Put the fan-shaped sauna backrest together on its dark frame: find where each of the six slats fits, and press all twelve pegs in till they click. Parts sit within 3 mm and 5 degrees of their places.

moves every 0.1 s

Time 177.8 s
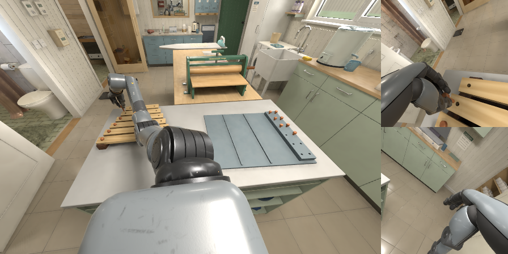C544 R635561227501600500599499511096t517487622i529606623m506607625r482607621e581543145 L390619421500600500581500442008t517465624i525441624m506439624r486457556e459591334 E583545

L502505499
L502505499
L501505500
L500506500
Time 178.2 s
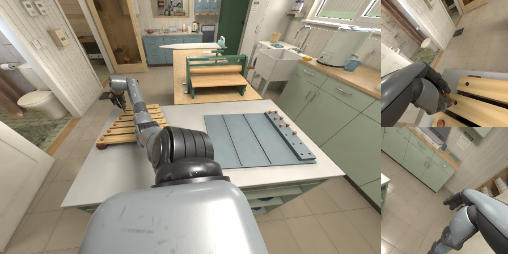C544 R635561227501600500599499511096t517487622i529606623m506607625r482607621e581543145 L390621421500600500581500442008t517465624i525441624m506439624r486457556e459592334 E583545

L500506500
L500505500
L500505500
L500505500
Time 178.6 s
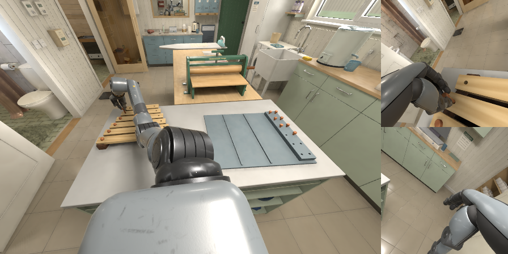C544 R635561227501600500599499511096t517487622i529606623m506607625r482607621e581543145 L390623421500600500581500442008t517465624i525441624m506439624r486457556e459593334 E583545

L500505500
L500505500
L500506499
L500506499
